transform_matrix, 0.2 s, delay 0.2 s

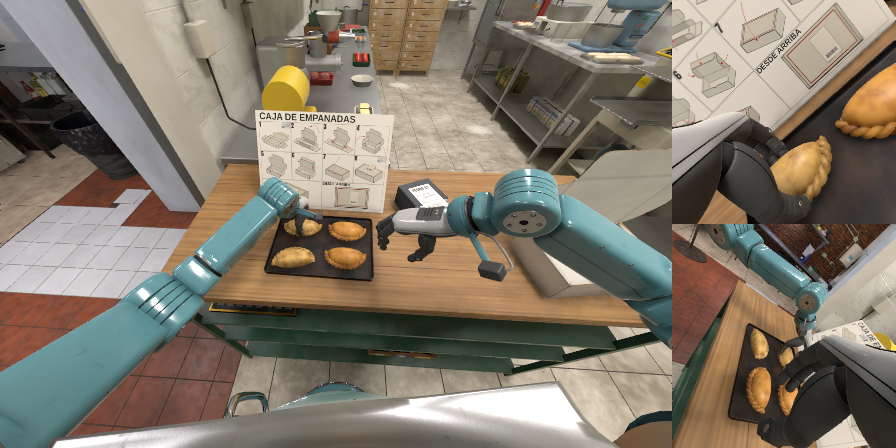R 367 -158 172, 7 8 -99, 57 82 11, 45, tips 15 17 124, 21 76 126, 5 77 125. L 577 57 25, -7 1 -100, -99 14 7, 43, tips 15 -17 124, 21 -75 125, 4 -75 125. Base. Camera 121 -7 558, 65 -6 -76, -9 -100 0
right matrix: -0.820 0.568 0.066 0.367 0.572 0.816 0.083 -0.158 -0.006 0.106 -0.994 0.172; gripper: 0.045; thumb: 0.015 0.017 0.124; index: 0.021 0.076 0.126; middle: 0.005 0.077 0.125
left matrix: -0.145 -0.987 -0.070 0.577 -0.989 0.145 0.010 0.057 0.000 0.071 -0.997 0.025; gripper: 0.043; thumb: 0.015 -0.017 0.124; index: 0.021 -0.075 0.125; middle: 0.004 -0.075 0.125
base: 0.000 0.000 0.000

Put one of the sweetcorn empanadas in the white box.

right gripper: 0.044
left matrix: -0.146 -0.987 -0.070 0.576 -0.989 0.145 0.010 0.057 0.000 0.070 -0.998 0.028; gripper: 0.028; thumb: 0.015 -0.025 0.123; index: 0.020 -0.070 0.124; middle: 0.004 -0.073 0.124
